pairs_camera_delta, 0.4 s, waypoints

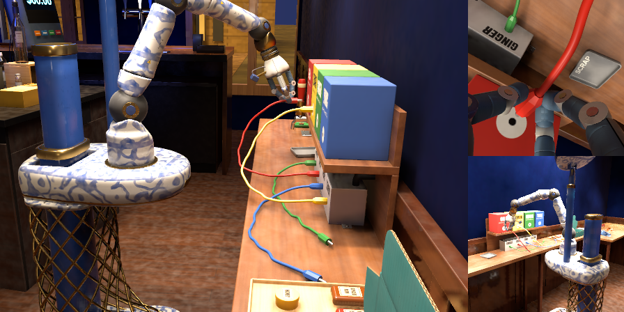R 186 -198 1551, 40 88 24, 3 -28 96, 9, tips 0 -27 145, 5 1 147, -5 1 147. Base. Camera 503, 1 -96 -29

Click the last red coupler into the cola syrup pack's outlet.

position x=+15 y=-4 z=-1 rotation rx=+0.0 ry=-0.4 rz=+1.3 grip=+17 thumb thumb_x=+0 thumb_y=+21 thumb_z=-9 index index_x=-29 index_y=-15 index_z=-25 middle middle_x=+30 middle_y=-16 middle_z=-26
